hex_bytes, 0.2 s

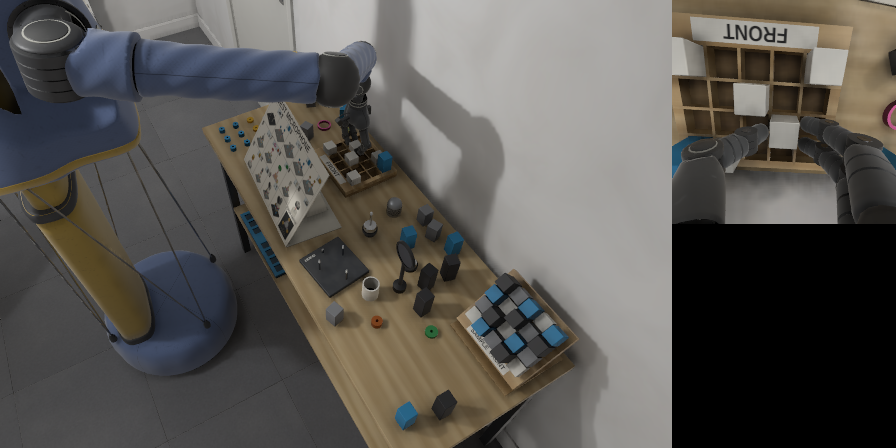R 72 1241 1303, 0 100 1, -49 -1 87, 40, tips 0 -32 177, 15 30 178, -15 31 178. Base. Camera 1296, 0 79 61, 100 0 0

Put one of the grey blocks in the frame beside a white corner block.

7FF7FA772800800800AB78007B7801800851801800843801800800800
